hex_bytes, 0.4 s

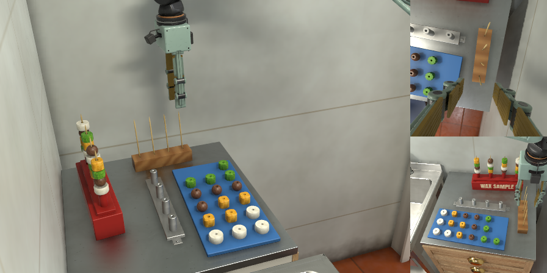R -109 557 1337, 1 100 0, -34 1 94, 64. Camera 1689, -1 47 88, 100 3 0

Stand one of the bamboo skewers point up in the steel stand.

7ED8449B681A7BC7FADD4
